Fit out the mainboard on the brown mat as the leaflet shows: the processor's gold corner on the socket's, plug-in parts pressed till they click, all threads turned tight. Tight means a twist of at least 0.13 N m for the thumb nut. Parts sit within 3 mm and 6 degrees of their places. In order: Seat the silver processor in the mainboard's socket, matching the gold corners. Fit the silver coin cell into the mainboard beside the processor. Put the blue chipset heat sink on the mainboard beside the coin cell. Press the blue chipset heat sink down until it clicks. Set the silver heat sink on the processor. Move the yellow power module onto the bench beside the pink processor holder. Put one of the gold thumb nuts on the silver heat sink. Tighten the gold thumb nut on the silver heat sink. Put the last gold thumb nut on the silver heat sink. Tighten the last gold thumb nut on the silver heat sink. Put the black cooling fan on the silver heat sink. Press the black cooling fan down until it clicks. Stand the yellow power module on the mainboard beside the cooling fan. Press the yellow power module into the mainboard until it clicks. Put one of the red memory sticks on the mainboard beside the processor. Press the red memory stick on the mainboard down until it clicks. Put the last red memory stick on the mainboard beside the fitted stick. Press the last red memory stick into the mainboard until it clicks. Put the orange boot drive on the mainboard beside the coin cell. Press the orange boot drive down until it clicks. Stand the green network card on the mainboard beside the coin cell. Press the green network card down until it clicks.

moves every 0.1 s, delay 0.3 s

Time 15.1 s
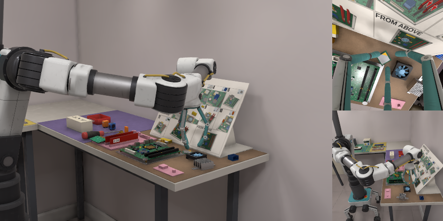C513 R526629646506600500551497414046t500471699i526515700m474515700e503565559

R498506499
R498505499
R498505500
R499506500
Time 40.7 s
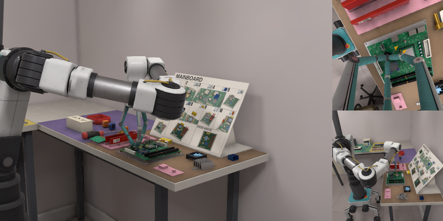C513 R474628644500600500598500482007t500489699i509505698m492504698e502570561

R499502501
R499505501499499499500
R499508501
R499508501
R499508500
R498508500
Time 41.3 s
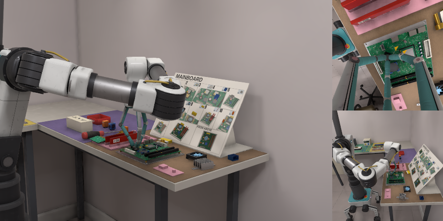C513 R474629644500600500598500483007t500489699i509505698m492504698e502570561

hold
hold
hold
R499501501
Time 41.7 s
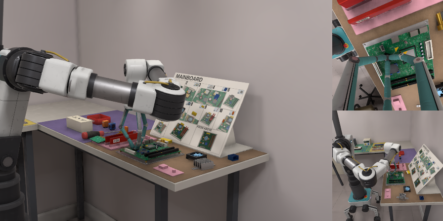C513 R474631644501600500599499483007t500490698i509505698m492505698e502571562

R499496501m508495497
R498495501t500503499i495497498m505497498
R498495500500500499500t500499500i500499500m501500500
R498495500t500496501i503501501m496502501
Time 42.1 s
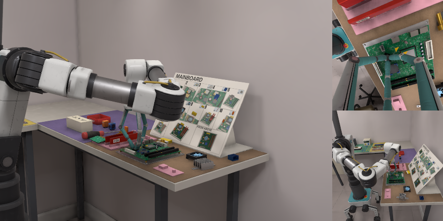C513 R474631644501600500599499483007t500490698i509506698m492505698e502571562

Ri504502501
Rm496502501
hold
hold
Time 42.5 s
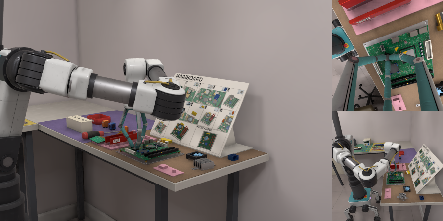C513 R474630644501600499599499484011t500487699i510506699m490506699e502571562

R499489500
R501480499500502500500
R511477496500509500500
R524480490500518500500t500497500i503501500m497502500
R538488485500528500500t500491500i507504500m492505500
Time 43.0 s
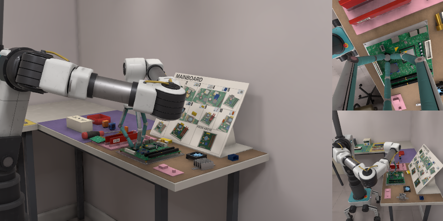C513 R474629644501600499599499484016t500486699i513507699m488507699e502570562

R548494481500534500500t500486500i511507500m488507500
R554498479500539500500
R556500478500540500500t500495500m495503500e497492466
R556501477500541500500
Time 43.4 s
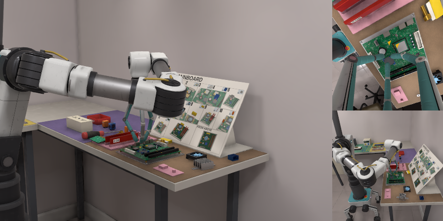C513 R480623642501600499595499469023t500482699i515509699m485509699e502567559

R556501477500541499500i501500500
R556501477500541499500
R557501477500541499500
R557501477500541499500
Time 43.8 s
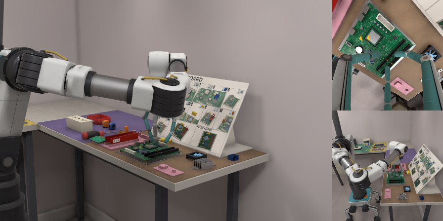C513 R497623636500600499573499432044t500472699i524514699m475514699e501565549

R556501477500541499500
R556501478500541499500
R556501478500541499500
R556501478500541499500
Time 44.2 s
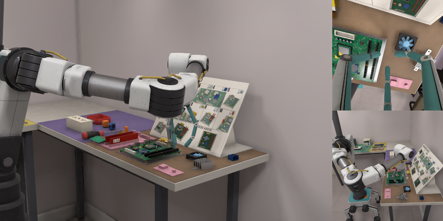C513 R516624629500600499536499407044t500472699i525514699m475514699e500564543

R557501479500540499500
R559501487500537499500
R561500498500531499500
R557500513500521499500
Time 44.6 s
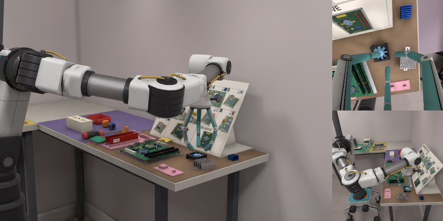C513 R534625622499600499492499400044t500472699i525514699m475514699e500563541

R550500523500512499500
R536503523
R522505518
R511505510
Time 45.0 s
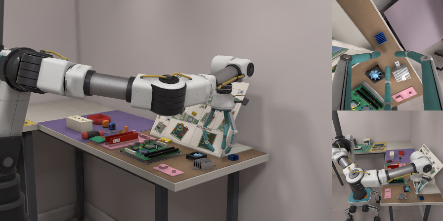C513 R553625620499600500457499410044t500472699i525514699m475514699e502563548

hold
hold
R499499501
hold
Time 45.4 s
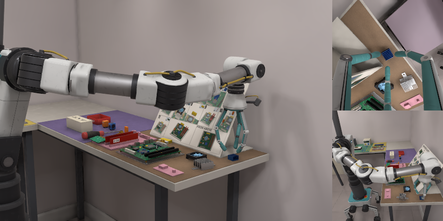C513 R563627626499600500453499412044t500472699i525514699m475514699e503562561

hold
R498499500
R497501499
R497503499
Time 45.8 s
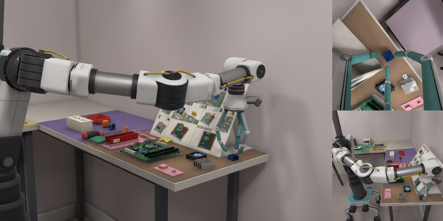C513 R564627627500600500453500412044t500472699i525514699m475514699e503562561

R496505498
R497505499
R497505499
R498505500500501499500
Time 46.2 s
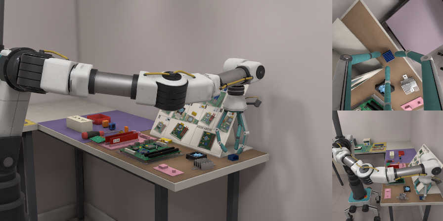C513 R563628627500600500453500412044t500472699i525514699m475514699e503562561

R498506500
R498506500
R498506500
R498506500
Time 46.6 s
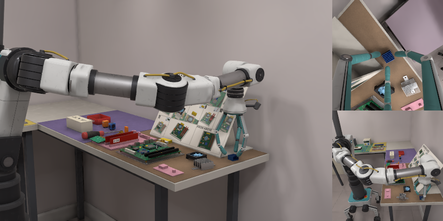C513 R563631627500600500453500412044t500472699i525514699m475514699e503563560

R498506499
R498504500
R498502500
hold
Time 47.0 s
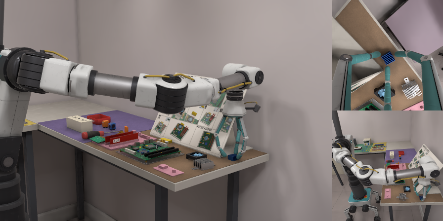C513 R563633627500600500453500412044t500472699i525514699m475514699e503564560

R499499500
hold
hold
hold
Rt500505500i495497500m505497500
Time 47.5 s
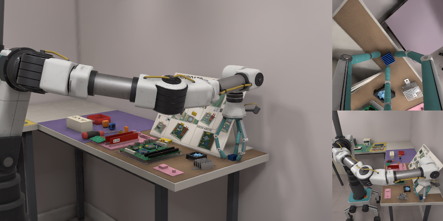C513 R563634626500600500453500412044t500472699i525514699m475514699e503565560

Rt500511500i491495500m510495500
Rt500512500i490494500m510494500
Rt500503499i496498499m504498499
Rt500507497i491494496m510493495
Rt500513495i483490493m518488492
Rt500515495i482490493m519487492
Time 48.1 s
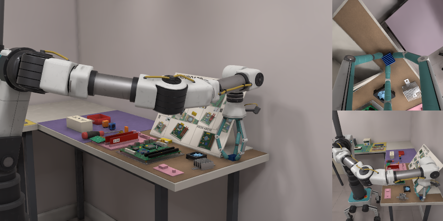C513 R563634627500600500453500412030t500479700i518511700m481512700e503565560

hold
hold
R498488500
R498476500m518487493
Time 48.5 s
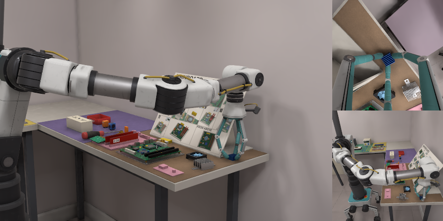C513 R563634626500600500453500412027t500480699i516509698m483511699e503565560

R498463500
R498456500
R497451500
R494451500
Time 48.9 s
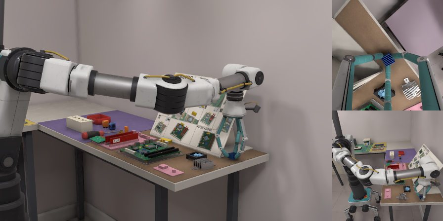C513 R563632627500600500453500412027t500480698i516509698m483511699e503564560

R484454499500499500500m517486493
R470461499
R451473499500498500500
R436484499500497501500
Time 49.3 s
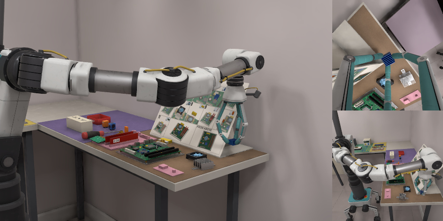C513 R563618627500600500453500412027t500480698i516509698m483511699e503558560

R425492499500497501500
R420497500500497501500
R418498501500497501500
R417499503500496501500
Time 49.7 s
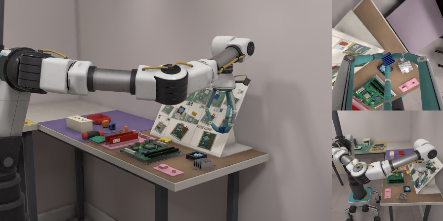C513 R551608626501600500454500411027t500480699i516509698m482511699e503557553

R418499507500496501500
R418499512500496501500e499502498
R420499517500496501500i485491494m517485492e502495507
R421500521500496502500e504495516
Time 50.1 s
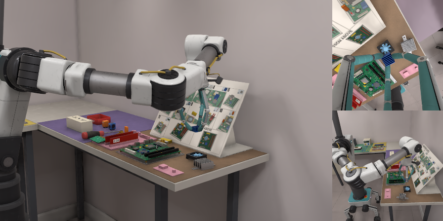C513 R526608626501600500457501410026t500480699i516509698m482510699e501559544

R425503523500496502500e504499524
R432507522499496501500e505500524
R447516518e503499520
R463525512500498501500e501503511
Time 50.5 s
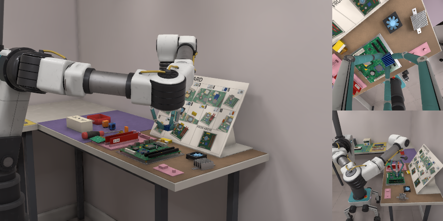C513 R501608631501600501461501408026t500480699i515509698m482510699e502559545

R479533507
R489538503
R495537501
R497532500i486491495m518486493
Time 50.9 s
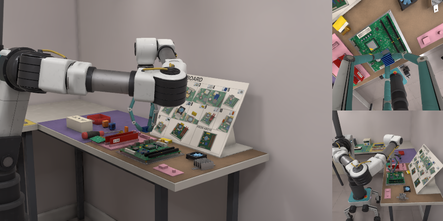C513 R483612637501600500465500406026t500480699i515509698m482510699e503558553

R498521500
hold
hold
R499500500
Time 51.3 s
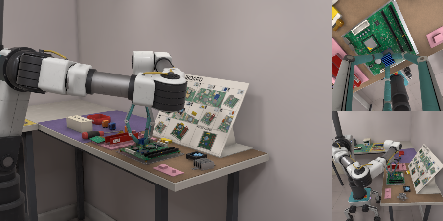C513 R481624637500600500465500406026t500480699i515509698m482510699e502563552

hold
hold
Rt499515495i487490495
hold
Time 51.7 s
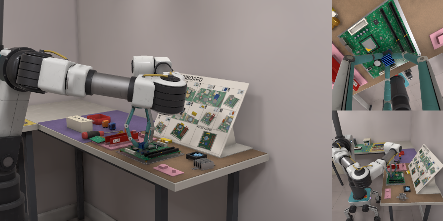C513 R481627637500600500465500406026t500480699i515509698m482510699e502564552

R499501500500499499500
R500503499500498499500
R500504499
R500505499500498500500
R499505500
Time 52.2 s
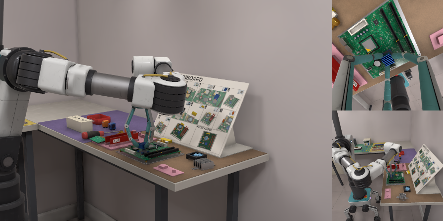C513 R481627637500600500465500406027t500479698i516509698m482510699e502564552

R499505500
R499505500t499516495i487491495m518485492
R499505500
hold
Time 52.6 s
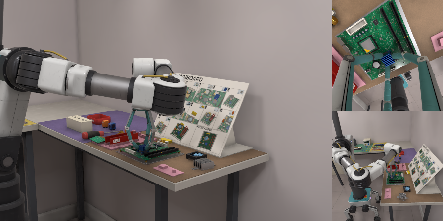C513 R481629637500600500467500405027t500479698i516509698m482510699e502565551

R499502500
Rt499515495i488491496m517485493
hold
R499499500
hold
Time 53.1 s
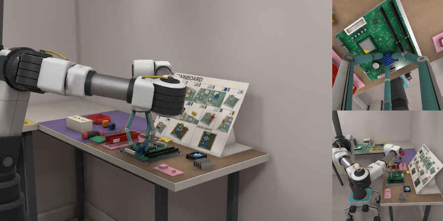C513 R481630637500600500467500405026t500480698i516509698m482510698e502565551

hold
hold
hold
hold
Rt500509498i494495498m510492497
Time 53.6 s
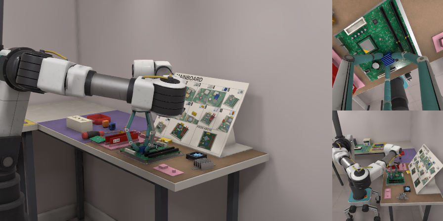C513 R481630637500600500467500405027t500479698i516509698m482510698e502565551

Rt500501500i499500500m501499500
Rt500499500i501500500m499500500
Rt500499500i501501500m499501500
Rt500498500i502501500m498501500
Rt500498500i502501500
hold
Ri503502500m499501500
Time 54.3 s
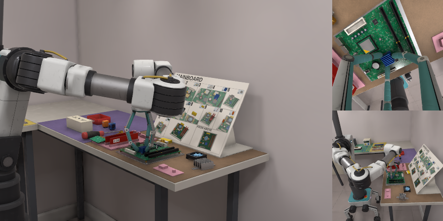C513 R481630637500600500467500405031t500477699i517510699m480511699e502565551

R498496500t500499500i504502500m498501500
R498492500i504502501
R499487501t500498501m499501501
R499485501
R499487500t500504500i496498500m504499500
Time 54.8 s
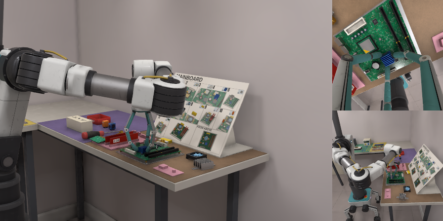C513 R481630637500600500467500405037t500475699i521512699m478512699e502565551

R498491500t500510500i491495500m509495500
R498494500t500512500i489494500m511494500
R498497500t500502499i497498499m503498499
R498499500t500507498i490495497m509494497
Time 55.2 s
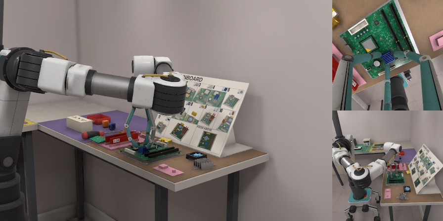C513 R481626637500600500467500405035t500476699i521512700m479512700e502564552

R498503500t500500501i499500500m501500500
R499507500t500507499i493496498m508496498
R499509500t500510496i488493495m513493495
R499510500t500501500i501500501m499500501
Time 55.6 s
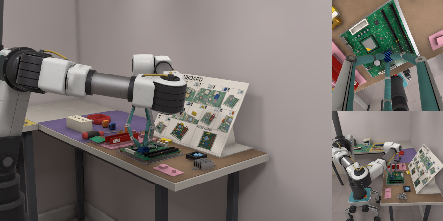C513 R481626637500600500467500405013t500486698i510506698m489506698e502564552

R498511499t500503500i497498500m502499500
R499512499499500500500t500507499i490495497m509495497
R499512499t500511496i486493494m514493494
Rt500509497i487493495m512493495
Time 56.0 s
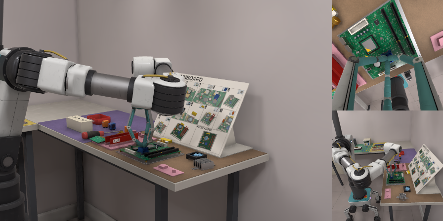C513 R481627637500600501467501405000t500492697i506502696m495502696e502564552

Rt500508498i490494496m510494496
Rt500508498i488494496m511494496
Rt500509497i487493495m513493495
hold
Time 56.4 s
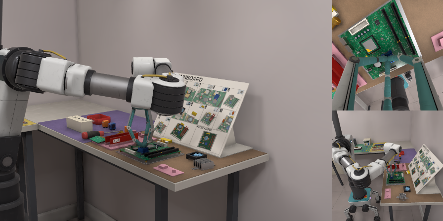C513 R481628638501600501467501405000t500494696i504502696m496502696e502565552

R498507497t500508498i489494496m511494496
R498497497t500502500i496498499m503498499
R502487496t500494503i506504503m494504503
R508477492499501500500t500491503i509507503m490506503
R520473486500502500500t500489503i511507503m489507503
R535481477500504499500t500488501i512507501m488507501
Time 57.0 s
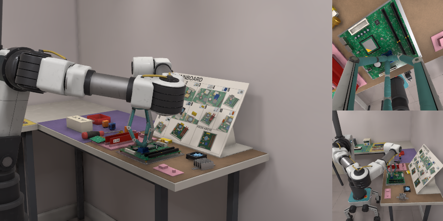C513 R481628638500600501467501405000t500493696i504501696m496502696e502565552

R549492469500505500500t500486501i513507501m487508501
R558499465500506500500t500484500i515508500m486509500
R561502462500507500500t500484500i515509500m485509500
R562502462499507499500
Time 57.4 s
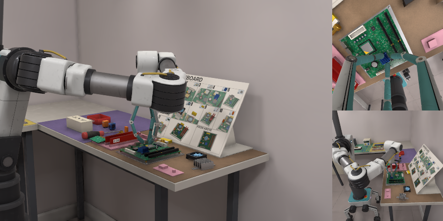C513 R486622634500600500466500406025t500480700i516509699m484509699e502562547

R562502462499507499500
R562502462500507499500t500498500
R560503463500507499500e492493478
R555503465500506499500
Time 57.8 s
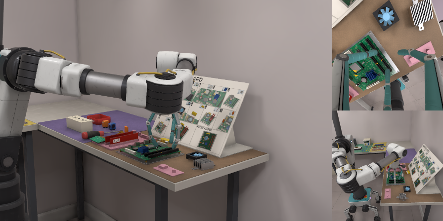C513 R506622623500600500459500409066t500461700i534520699m466520699e499560535

R545504472500505499500
R532506480
R518507488
R508505493
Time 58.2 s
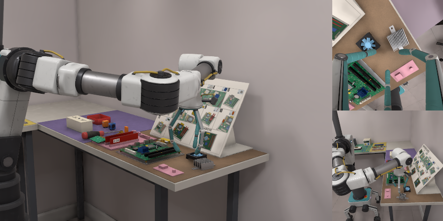C513 R525623611500600500452500412069t500459700i535521699m465521699e496558528

hold
R500500499
hold
hold
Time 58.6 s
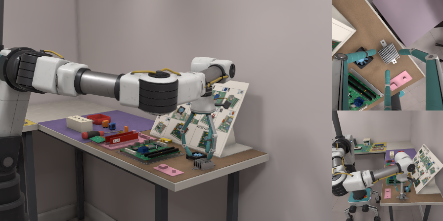C513 R534625606500600500450500413069t500459700i535521699m465521699e496558526

R499500501500501500500
R499502501
R499504501
R498505500
R498506500
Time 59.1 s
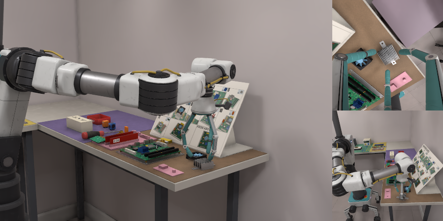C513 R534626606500600500450500414069t500459700i535521699m465521699e496558525

R498506500
R499507500
R499507500
R499507500
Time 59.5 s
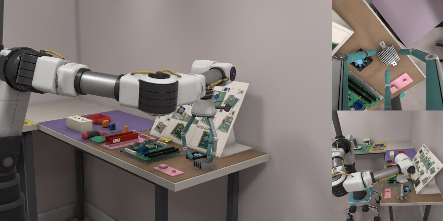C513 R534628606500600500449500414069t500459700i535521699m465521699e496558526

R499506500
R498506500
R498506500
R498505500
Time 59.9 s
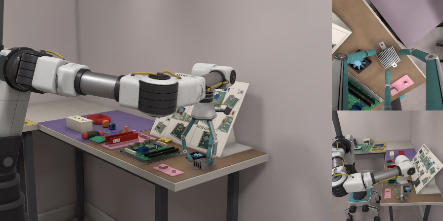C513 R534631606500600500449500414069t500459700i535521699m465521699e495559526

R499503500
hold
hold
hold
